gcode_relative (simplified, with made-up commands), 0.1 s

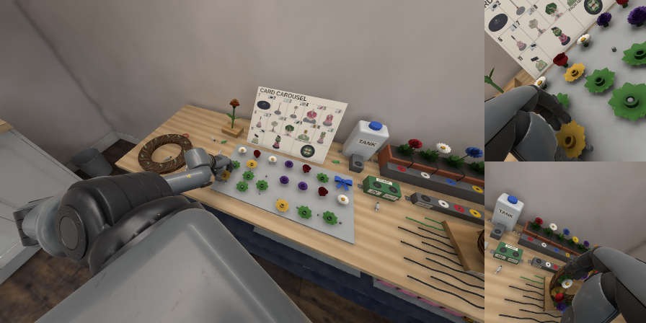R 520 -312 419, 0 0 -100, 100 0 0, 96, tips 17 -13 122, 29 106 123, 6 107 125, -18 107 121. L 359 426 31, 1 0 -100, -98 -18 -1, 51, tips 17 -14 124, 27 -81 125, 6 -81 125, -13 -41 61. Base. Head 45 50. Camera 105 55 648, 46 46 -77, 71 -71 0

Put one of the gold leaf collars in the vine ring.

T2 G91 G1 X-0.1 Y2.9 Z12.5 A0.3 B0.3 C1.5 S35.7
